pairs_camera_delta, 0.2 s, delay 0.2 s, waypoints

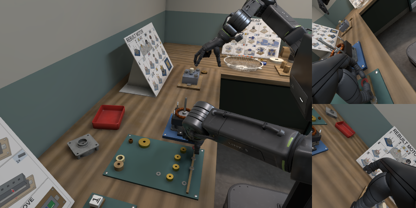R 225 -173 903, -2 86 51, -99 -7 8, 81, tips 13 -11 103, 20 88 105, 6 90 105, -8 34 56, -18 33 50. L 125 140 658, -2 86 51, -10 51 -85, 6, tips 15 -25 91, 15 -50 92, 6 -38 53, -9 -35 47, -18 -35 43. Base. Camera 482, 2 -86 -51

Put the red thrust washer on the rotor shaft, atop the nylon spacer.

R: position x=+0 y=+0 z=+0 thumb thumb_x=+0 thumb_y=+1 thumb_z=+0 index index_x=-1 index_y=+2 index_z=+0 middle middle_x=+0 middle_y=+0 middle_z=+0 ring ring_x=+0 ring_y=+0 ring_z=+0 little little_x=+0 little_y=+0 little_z=-1 | L: position x=+1 y=-19 z=-9 rotation rx=+0.0 ry=+0.1 rz=+0.0 grip=-6 thumb thumb_x=+1 thumb_y=-7 thumb_z=-3 index index_x=+1 index_y=+7 index_z=-3 middle middle_x=+0 middle_y=+0 middle_z=+0 ring ring_x=+1 ring_y=+1 ring_z=+0 little little_x=+0 little_y=+0 little_z=+0 | base forward=+0 left=+0 turn_left=+0.0
